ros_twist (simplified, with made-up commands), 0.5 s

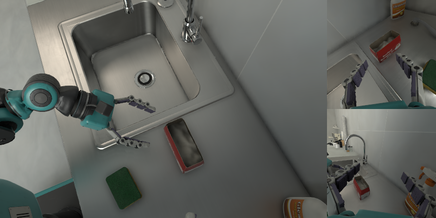R 619 -149 279, 66 75 -7, 75 -66 -7, 116. L 562 111 102, 68 -42 -60, -53 -85 0, 85. Camera 552 -71 665, 12 35 -93, 92 -40 -3

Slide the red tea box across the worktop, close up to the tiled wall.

right_twist: {linear: {x: 0.000, y: 0.000, z: 0.000}, angular: {x: 0.00, y: 0.00, z: 0.00}}
right_gripper: {position: 0.116}
left_twist: {linear: {x: 0.024, y: -0.014, z: -0.045}, angular: {x: 0.00, y: 0.00, z: 0.00}}
left_gripper: {position: 0.085}
